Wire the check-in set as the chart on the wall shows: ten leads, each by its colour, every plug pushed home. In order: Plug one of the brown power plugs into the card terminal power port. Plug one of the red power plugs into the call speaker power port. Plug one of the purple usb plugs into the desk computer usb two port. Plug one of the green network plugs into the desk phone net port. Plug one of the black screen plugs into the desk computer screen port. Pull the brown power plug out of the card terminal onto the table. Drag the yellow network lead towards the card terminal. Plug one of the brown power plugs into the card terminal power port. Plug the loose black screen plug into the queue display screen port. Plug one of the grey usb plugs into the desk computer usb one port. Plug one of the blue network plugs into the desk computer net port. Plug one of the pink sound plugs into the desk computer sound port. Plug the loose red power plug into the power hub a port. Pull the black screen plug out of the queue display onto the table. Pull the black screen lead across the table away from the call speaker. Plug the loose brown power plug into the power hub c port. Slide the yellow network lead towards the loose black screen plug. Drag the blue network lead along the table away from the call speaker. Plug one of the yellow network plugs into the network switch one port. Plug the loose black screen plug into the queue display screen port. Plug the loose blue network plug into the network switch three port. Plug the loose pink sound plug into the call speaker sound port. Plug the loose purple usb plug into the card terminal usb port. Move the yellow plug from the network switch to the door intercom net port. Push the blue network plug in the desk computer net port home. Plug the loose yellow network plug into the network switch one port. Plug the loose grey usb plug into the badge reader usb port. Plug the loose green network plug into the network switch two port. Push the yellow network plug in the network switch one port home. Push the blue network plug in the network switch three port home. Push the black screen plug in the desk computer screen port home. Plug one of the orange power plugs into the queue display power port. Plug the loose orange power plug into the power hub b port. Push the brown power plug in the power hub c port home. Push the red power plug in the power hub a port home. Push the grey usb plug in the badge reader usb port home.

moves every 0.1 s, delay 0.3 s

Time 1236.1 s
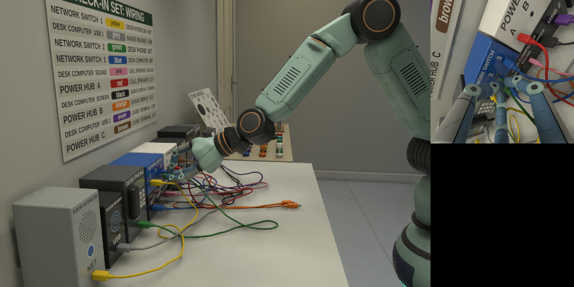C513 R470566464416549522547587486006t500496644i513505646m487505646e586476455

R496503499
R496503499
R497501500
R498500500
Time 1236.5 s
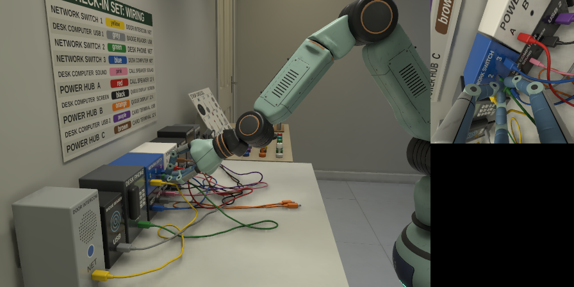C513 R469567463415548523546588486006t500496644i513505646m487505646e584477454

R498500500
R497500501
hold
hold
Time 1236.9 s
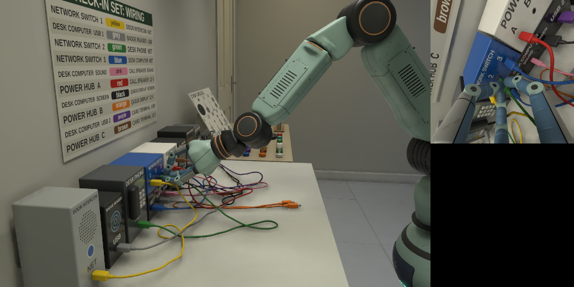C513 R468568463415548523546588486006t500496644i513505646m487505646e584478454

R498501500
hold
hold
R498500501
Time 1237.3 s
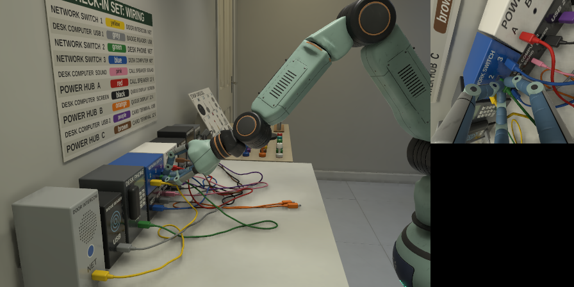C513 R468568463415548523546588486006t500496644i513505646m487506646e584478454

R497500501t500512492i477489485m523489485
R496500501t500514491i475488483m525487483
R496500501t500514491
R494500501i475488483m525487483
R493501501
